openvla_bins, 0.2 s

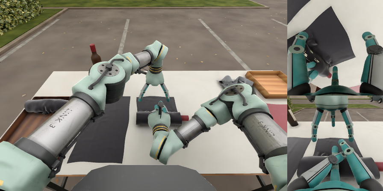R 63 47 637, 0 -54 84, 87 42 27, 29, tips 0 34 129, 13 12 156, -14 7 155. L 53 -10 722, 0 71 71, 0 -71 71, 142, tips 0 82 146, 71 -41 147, -71 -41 146. Base. Head 0 45. Camera 1397, 0 -70 -71

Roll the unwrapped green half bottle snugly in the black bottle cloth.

128 129 127 128 128 128 58 128 128 128 128 128 128 128 128 128 129 139 129 128 128 128 255 128 128 128 128 128 128 128 128 128 128 128 128 128 128
